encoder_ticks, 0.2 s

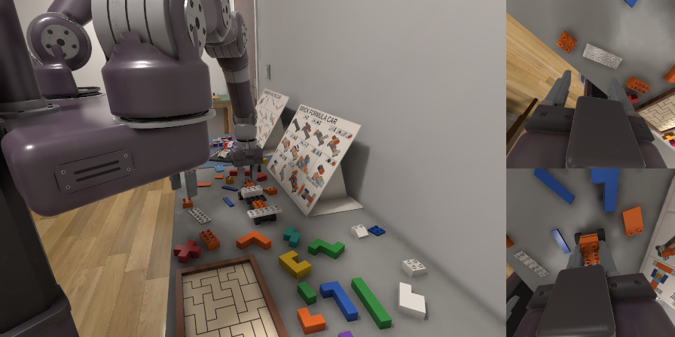R joints -32 77 9 62 0 32 -29, 471 73 59, -1 0 -100, 88 -47 0, 30. L joints -14 41 44 113 -1 -18 14, 270 137 95, 0 0 -100, 0 -100 0, 71. Torso joints 843. Base. Camera -133 -529 447, 67 64 -37, 68 -73 -3
1678,2929,2155,2750,2048,2410,1714,30,1890,2511,2547,3339,2041,1841,2211,71,843,0,0,2048

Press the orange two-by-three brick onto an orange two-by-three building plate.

1678,2942,2155,2740,2047,2407,1716,0,1890,2512,2546,3338,2041,1843,2210,71,843,0,0,2048
